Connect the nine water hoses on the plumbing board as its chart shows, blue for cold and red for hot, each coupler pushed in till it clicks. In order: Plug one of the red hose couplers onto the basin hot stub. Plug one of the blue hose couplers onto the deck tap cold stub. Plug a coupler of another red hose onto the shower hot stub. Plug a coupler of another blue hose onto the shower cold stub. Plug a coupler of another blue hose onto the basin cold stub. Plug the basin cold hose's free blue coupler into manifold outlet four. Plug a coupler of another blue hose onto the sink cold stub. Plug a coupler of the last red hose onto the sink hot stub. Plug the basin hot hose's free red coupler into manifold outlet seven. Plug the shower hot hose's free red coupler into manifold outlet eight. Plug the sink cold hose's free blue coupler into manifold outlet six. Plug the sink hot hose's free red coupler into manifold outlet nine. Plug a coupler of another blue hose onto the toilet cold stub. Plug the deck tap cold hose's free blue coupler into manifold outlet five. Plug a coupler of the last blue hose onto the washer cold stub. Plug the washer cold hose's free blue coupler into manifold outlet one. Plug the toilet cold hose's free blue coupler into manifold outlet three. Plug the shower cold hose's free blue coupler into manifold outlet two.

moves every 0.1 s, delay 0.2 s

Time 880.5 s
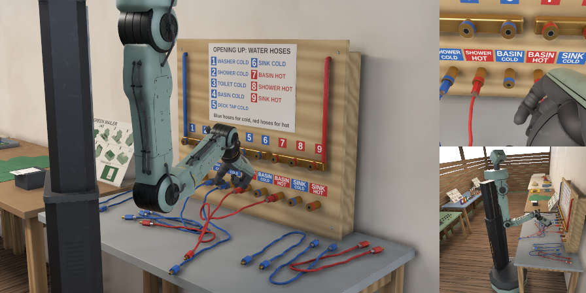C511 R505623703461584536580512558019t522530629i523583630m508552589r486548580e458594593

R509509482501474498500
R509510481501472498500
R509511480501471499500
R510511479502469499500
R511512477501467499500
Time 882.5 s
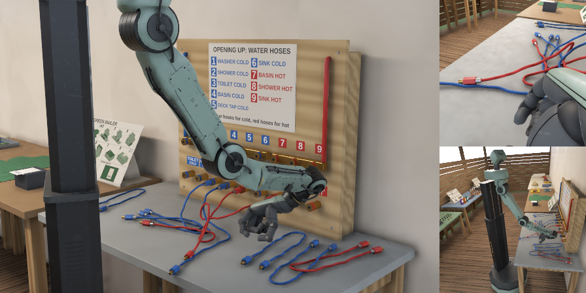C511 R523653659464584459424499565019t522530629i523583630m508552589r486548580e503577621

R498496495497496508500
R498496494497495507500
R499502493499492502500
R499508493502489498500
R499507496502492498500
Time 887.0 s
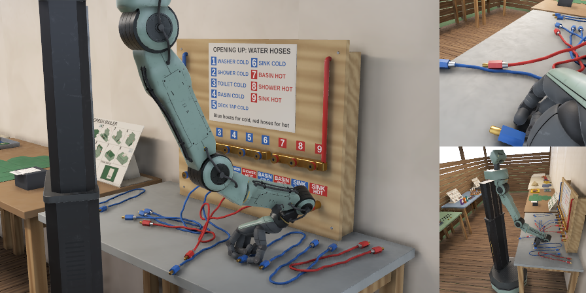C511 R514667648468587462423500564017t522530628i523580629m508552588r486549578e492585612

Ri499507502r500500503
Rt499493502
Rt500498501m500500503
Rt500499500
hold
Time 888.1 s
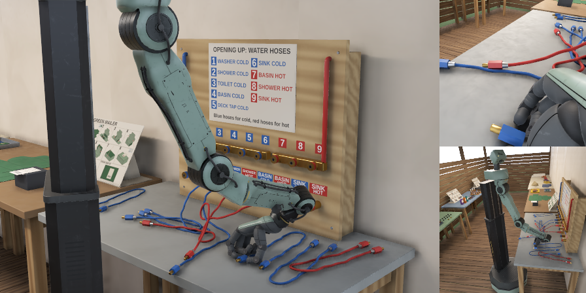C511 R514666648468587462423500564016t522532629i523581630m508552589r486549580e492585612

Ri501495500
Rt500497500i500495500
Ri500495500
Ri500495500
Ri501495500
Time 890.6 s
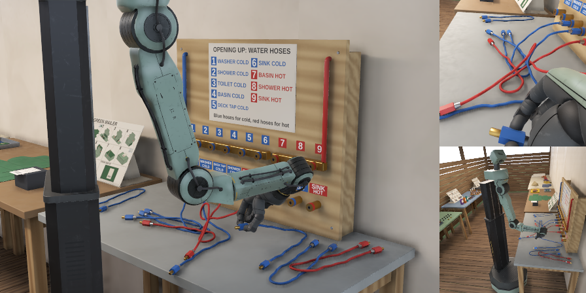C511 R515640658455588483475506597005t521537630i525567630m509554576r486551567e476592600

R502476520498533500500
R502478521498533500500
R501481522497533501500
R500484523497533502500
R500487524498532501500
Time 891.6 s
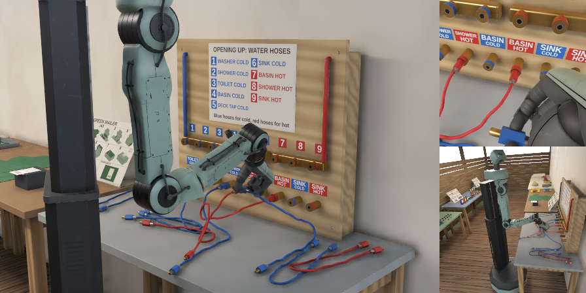C511 R516621685459586531580517557005t521537630i525568630m509554576r486551567e457594591

R497508521499525502500
R497510522500525501500
R497512522500525501500
R496513521500525502500
R497514522500526502500
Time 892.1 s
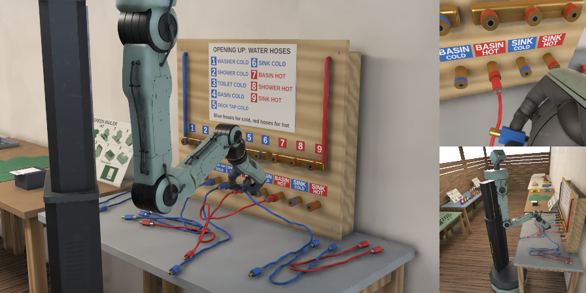C511 R516625697475586546597521513005t521537630i525568630m509554576r486551567e458594593

R498516523500526502500
R498517525500527502500
R499517528501529502500t506524485i505478487
R502517530501529502500
R505515529501526501500
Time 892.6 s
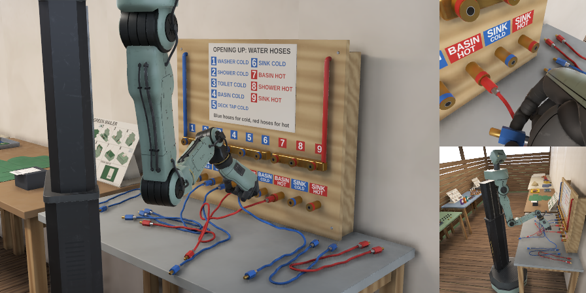C511 R515634711497585553590525465005t521537630i525568630m509554576r486551568e462592609

R507513528501523501500
R510510526501518501500
R514507524500511501500
R512504516500505501500
R506501507
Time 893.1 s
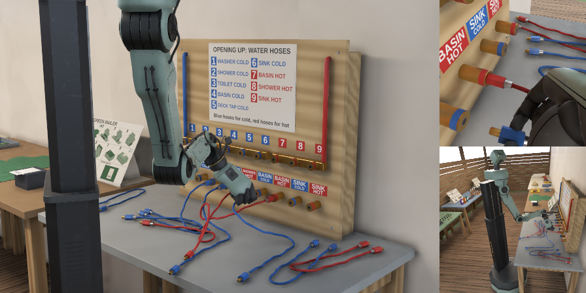C511 R520641726519584552568527432005t521537630i525568630m509554576r486551568e466584634

hold
Rt505521488i504482491m500500499r500501499
Rt504516490i503486493m500501498r500501498
Rt504512493i502489496
Ri501490496
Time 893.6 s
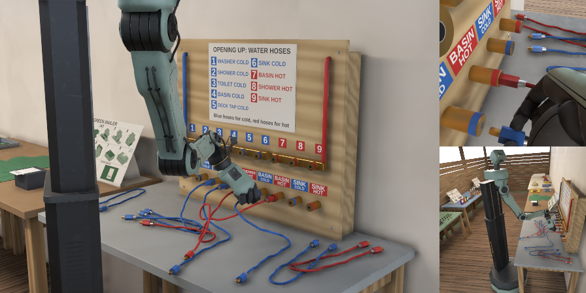C511 R522642729519584551566528430005t521536630i525568630m509554575r486552567e467583636

Ri500489495m500500501r500500501
hold
hold
hold
hold
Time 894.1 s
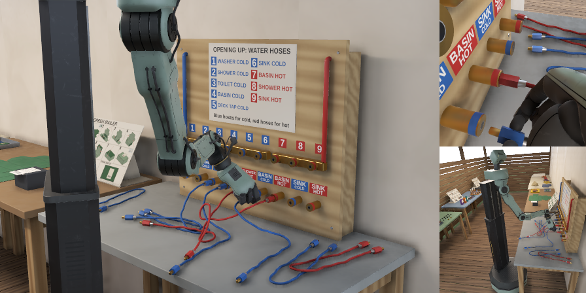C511 R522642729519584551566528430006t523536629i524568631m509555575r486552567e467583636

hold
hold
hold
Rt501511494
hold
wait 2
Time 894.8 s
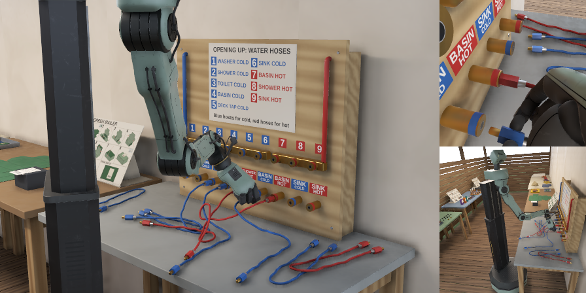C511 R522642729519584551566528430006t523537629i524568631m509555575r486552567e467583636

hold
hold
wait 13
Ri502488493
hold
hold
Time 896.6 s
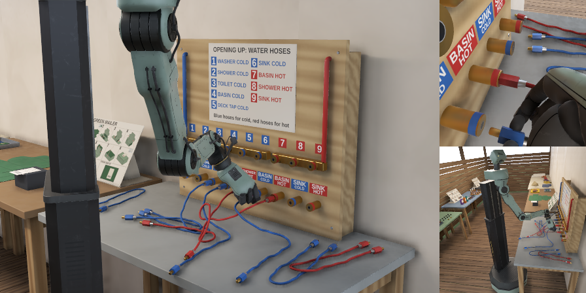C511 R522642729519584551566528430006t522537629i524568631m509555575r486552567e467583636

hold
hold
hold
hold
hold
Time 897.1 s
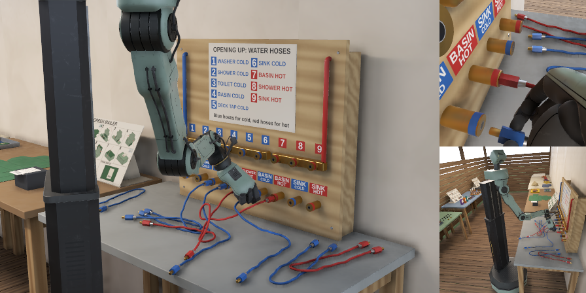C511 R522642729519584551566528430006t522537629i524568631m509555575r486552567e467583636

hold
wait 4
R504500501
R507500503499500499500
R507500503
R504500503
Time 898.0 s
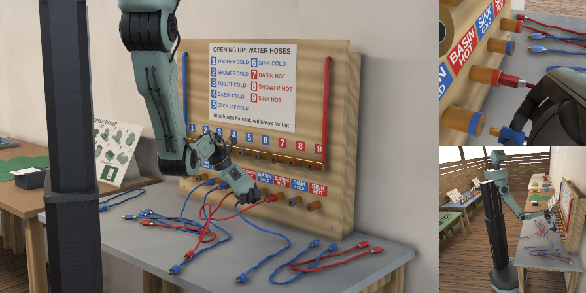C511 R523642730519584551566527430006t522537629i524568631m509555575r486552567e468582637

R503499502
R502499502499501501500
R502498502498501503500
R502497503497500504500
R502497503496500504500
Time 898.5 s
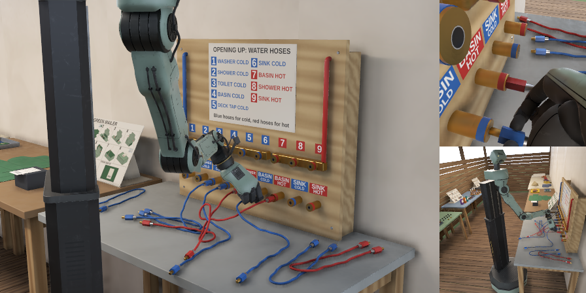C511 R525642731519585549565526429006t522537629i524568631m509555575r486552567e469580640

R502497504496500504500t502513493i503485492
Rt502515492i503483490m500499501
Rt503517491i504481489
R501499503t503520490i503479488
Rt504522488i503478486
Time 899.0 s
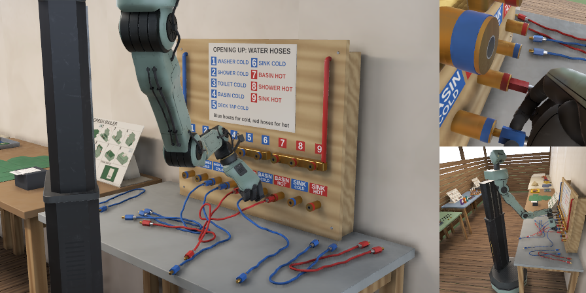C511 R526641731514588545564526427005t522537629i526568630m509554576r486552567e471578644

Rt504523487i504477485
R501499503
R502499505500501500500
R504499508501502499500
R505498510
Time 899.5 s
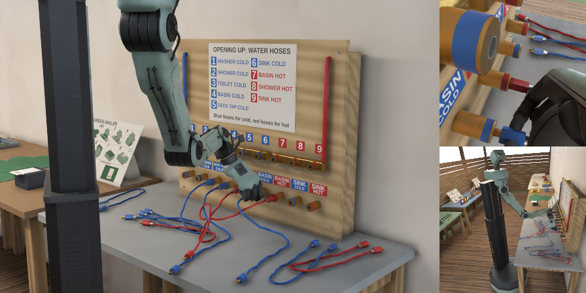C511 R526641732514588545563527427005t521537629i525568630m509554576r486552567e471577645

R505498511
R507497512
R507496513
R506497513
R504497510
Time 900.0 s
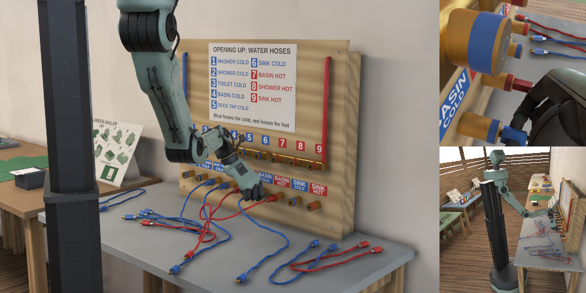C511 R527641734516588545562526426004t520538628i525569630m509554576r486552567e473575648

hold
hold
R502498505t503511495i502487494
R501499502t501500500i500499500
R501500501t500499500i501500500
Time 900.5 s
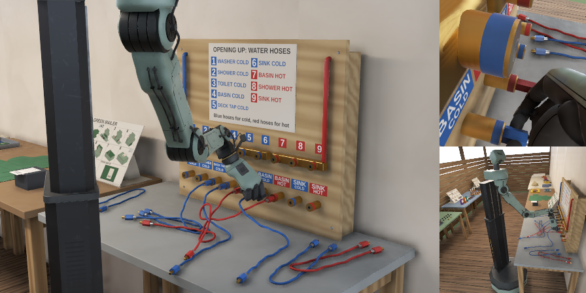C511 R528641734516588545562526426004t519539628i525569630m509554576r486552567e472575647

Ri501500500
Rt500499499i500500499
R501500500t500499499
Rt500495500i499504499m500500501r500500501
R499499498t502491500i498511499m500499506r500498505
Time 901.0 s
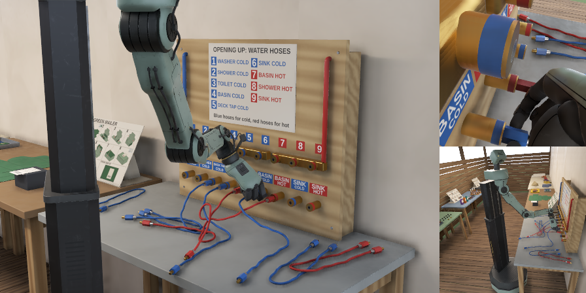C511 R528641734516588545562527427006t519537628i525571631m509554576r486552567e472575647

R493491491500501499500t503489502i498513500m499500507r500496508
R485483483500501497500t503495501i499508500m499500507r500497508
R476482478501501491500t502501500m499500507r500499506
R469485476502502486500t500504500i500499500m500499506r500500505
R469493478502502488500
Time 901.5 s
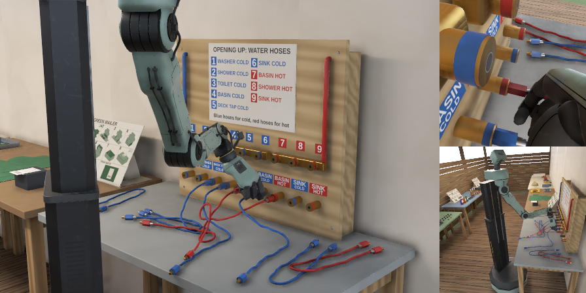C511 R524636729519587545563525426023t522526629i523584630m508553584r486549575e467581639

R474500483501502494500t500501500
R486503491500501498500m500500501
R496502498
hold
hold
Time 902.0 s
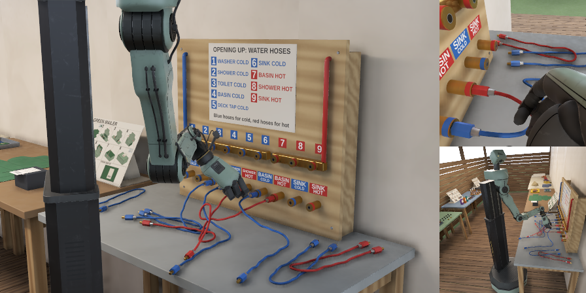C511 R512634721532582547564517425019t522530629i523583630m508552589r486549579e461586630

hold
hold
R500497500e500497500
R500491500e500490500
R500483500e500483500
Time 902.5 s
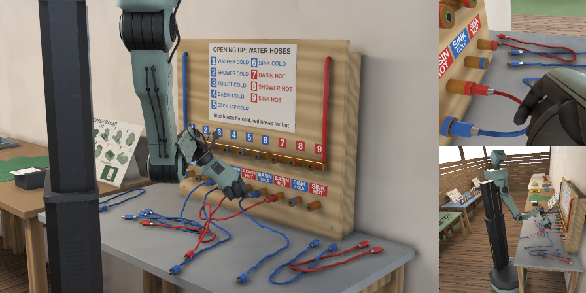C511 R512634721532582546564517425019t522529629i523583630m508552590r486549579e461586630

R500479499e500480500
R500479499e500479500
R500483500e500481500
R500491500e500489500
hold
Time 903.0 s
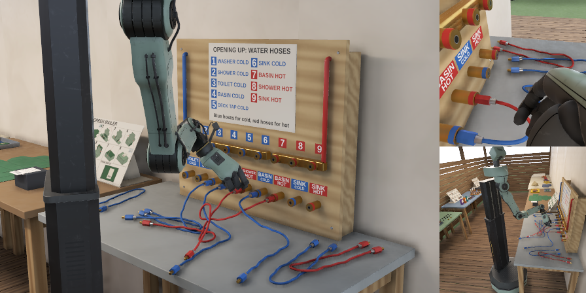C511 R512624721532582547564517425019t522529629i523583630m508552590r486549579e461575630

hold
hold
hold
R498493487500499500500
R496488473500496500500
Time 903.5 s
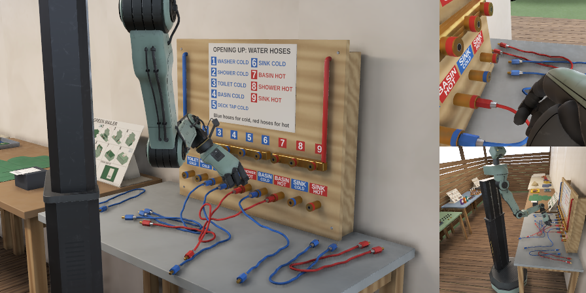C511 R512623721532582546564517425019t522529629i523583630m508552590r486549579e461575630

R495488467500488500500
R496490466500481500500
R497492465499477500500
R497493465499474500500
R497493465499471500500
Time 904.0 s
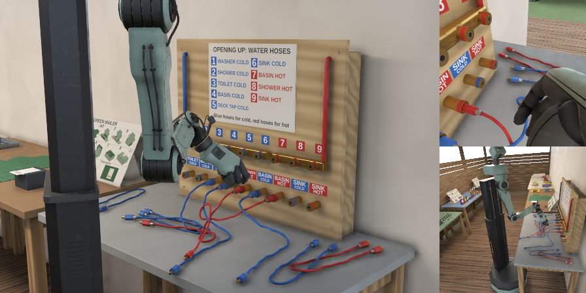C511 R509617704519583552581517444019t522529629i523583630m508552590r486549579e458582605

R496493467498472501500
R497493469497474501500
R498494472496475502500
R498497475495475504500
R498498477495476505500
